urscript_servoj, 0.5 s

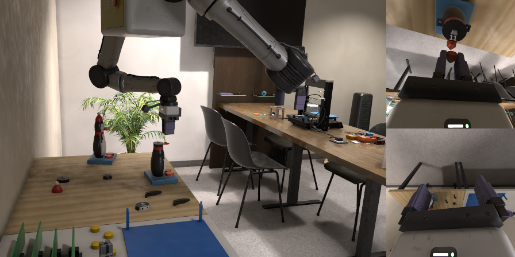R joints 46 20 -56 87 48 -100 51, 536 -103 1136, 0 0 -100, 0 -100 0, 94. L joints -12 37 -48 127 14 -91 52, 177 173 1001, 0 0 -100, 8 100 0, 20. Torso joints 653. Base. Camera -377 -1110 1323, 45 87 -22, 89 -45 4
servoj([0.8085, 0.3538, -0.9836, 1.5209, 0.8403, -1.7406, 0.8848]) # right
rq_move(0) # right
servoj([-0.2170, 0.6489, -0.8375, 2.2244, 0.2402, -1.5804, 0.9105]) # left
rq_move(201) # left
set_torso([0.653])
set_base([0.000, 0.000, 0.0000])

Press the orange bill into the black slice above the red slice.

servoj([-0.2231, 0.6349, -0.8421, 2.1486, 0.2250, -1.5135, 0.9018]) # left
rq_move(255) # left
